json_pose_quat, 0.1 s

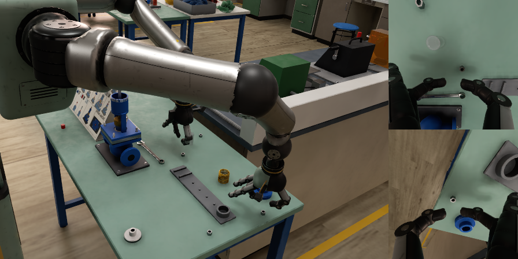R 585 -360 50, 14 10 -98, -51 86 1, 24, tips 0 -22 129, 23 101 130, 0 20 131, -23 103 129. L 542 51 59, 0 2 -100, -11 -99 -2, 24, tips 0 22 129, 23 -102 130, 0 -20 131, -23 -102 130. Base. Camera -104 -906 778, 51 70 -50, 83 -56 7
{"right": {"position": [0.585, -0.360, 0.050], "rotation": [0.082, -0.262, 0.961, 0.029], "gripper": 0.024, "thumb": [0.000, -0.022, 0.129], "index": [0.023, 0.101, 0.130], "middle": [0.000, 0.020, 0.131], "ring": [-0.023, 0.103, 0.129]}, "left": {"position": [0.542, 0.051, 0.059], "rotation": [0.012, -0.999, 0.053, -0.001], "gripper": 0.024, "thumb": [0.000, 0.022, 0.129], "index": [0.023, -0.102, 0.130], "middle": [0.000, -0.020, 0.131], "ring": [-0.023, -0.102, 0.130]}, "base": [0.000, 0.000, 0.000]}

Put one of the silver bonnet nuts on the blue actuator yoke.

{"right": {"thumb": [0.000, -0.023, 0.129], "index": [0.023, 0.103, 0.129], "middle": [0.000, 0.020, 0.130], "ring": [-0.023, 0.102, 0.129]}, "left": {"position": [0.545, 0.034, 0.035], "rotation": [0.011, -0.999, 0.050, -0.005], "index": [0.023, -0.104, 0.129], "middle": [0.000, -0.020, 0.130], "ring": [-0.023, -0.104, 0.129]}}
